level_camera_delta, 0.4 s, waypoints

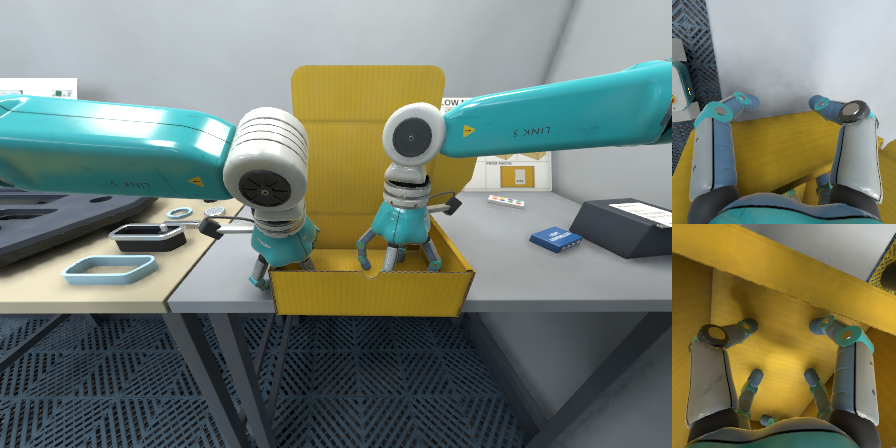R 95 253 300, 0 100 0, -44 0 -90, 76, tips 0 -45 123, 44 0 123, 0 45 123, -46 0 123. L -76 242 305, -8 89 44, -75 -35 57, 66, tips 0 43 123, 43 0 123, 0 -36 122, -43 0 123. Base. Head 0 29. Camera 1088, 0 48 88, 100 0 0

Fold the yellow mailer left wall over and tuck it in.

R503514498500501501503t500500500i515500501m500503501r498500500 L503486503489504498522t500502501i502500500m500480501r498500500 E499500
